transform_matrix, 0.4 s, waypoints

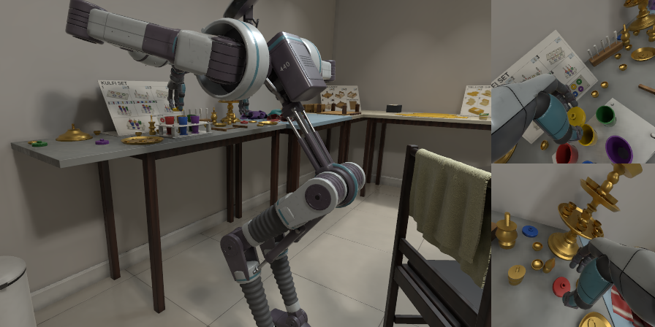R 722 -692 893, 1 -1 -100, 83 -56 2, 60, tips 21 18 153, 34 98 154, 9 98 155. L 676 -87 958, 1 -1 -100, -96 29 -2, 46, tips 21 -23 153, 34 -89 154, 9 -90 154. Base. Camera -550 932 1047, 60 -77 -24, -79 -61 0
right matrix: 0.559 0.829 0.014 0.722 0.829 -0.559 -0.012 -0.692 -0.002 0.018 -1.000 0.893; gripper: 0.060; thumb: 0.021 0.018 0.153; index: 0.034 0.098 0.154; middle: 0.009 0.098 0.155
left matrix: -0.288 -0.958 0.014 0.676 -0.958 0.288 -0.010 -0.087 0.005 -0.016 -1.000 0.958; gripper: 0.046; thumb: 0.021 -0.023 0.153; index: 0.034 -0.089 0.154; middle: 0.009 -0.090 0.154
base: 0.000 0.000 0.000

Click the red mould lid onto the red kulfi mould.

right matrix: 0.559 0.829 0.014 0.721 0.829 -0.559 -0.012 -0.692 -0.002 0.018 -1.000 0.893; thumb: 0.021 0.017 0.153
left matrix: -0.041 -0.999 0.010 0.645 -0.999 0.041 0.004 -0.077 -0.005 -0.010 -1.000 0.968; gripper: 0.032; thumb: 0.022 -0.026 0.152; index: 0.034 -0.087 0.154; middle: 0.009 -0.088 0.154
